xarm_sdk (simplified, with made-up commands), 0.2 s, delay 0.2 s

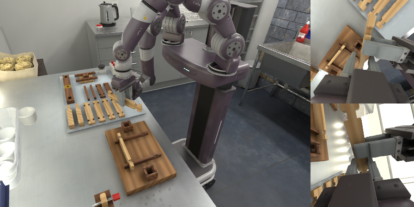R 470 6 177, 90 43 1, -1 0 100, 31. L 457 47 181, 0 1 -100, -90 -43 0, 36. Base. Camera 714 712 673, -43 -69 -58, -86 50 4
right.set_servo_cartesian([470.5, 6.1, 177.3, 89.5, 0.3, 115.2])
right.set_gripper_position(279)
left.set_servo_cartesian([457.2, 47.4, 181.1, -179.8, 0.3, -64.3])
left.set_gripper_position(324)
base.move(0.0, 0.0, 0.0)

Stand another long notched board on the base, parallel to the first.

right.set_servo_cartesian([470.6, 5.9, 177.3, 89.5, 0.3, 115.2])
right.set_gripper_position(191)
left.set_servo_cartesian([457.3, 46.9, 181.2, -179.8, 0.3, -64.3])
left.set_gripper_position(0)
base.move(0.0, -0.2, 0.0)
